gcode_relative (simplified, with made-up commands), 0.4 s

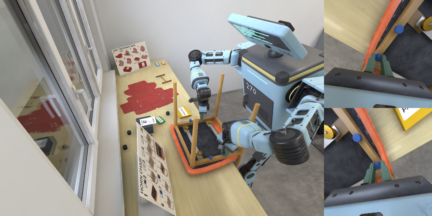R 353 -165 88, 0 -1 -100, -33 -94 1, 17. L 348 165 87, 0 0 -100, 36 -93 0, 17. Base. Camera 792 710 945, -14 -77 -62, -97 22 -6

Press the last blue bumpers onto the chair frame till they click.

T1 G91 G1 X0.8 Y0.9 Z-12.0 A0.0 B0.0 C0.0 S0.0
T2 G91 G1 X0.1 Y-0.2 Z-12.1 A0.0 B0.0 C0.0 S0.0
